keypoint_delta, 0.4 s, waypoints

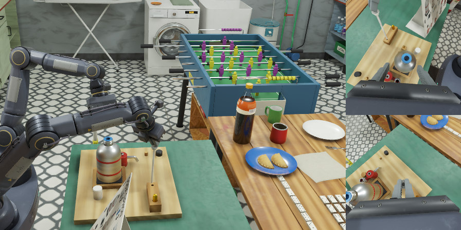R -33 778 1286, 24 85 47, 86 5 -51, 8. L -231 782 1407, 25 84 -47, -88 0 -48, 76. Base. Camera 1041, 2 46 89, 100 -5 0

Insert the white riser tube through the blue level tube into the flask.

R397396514490501502486500513 L520538595426499530449499439 B500500500
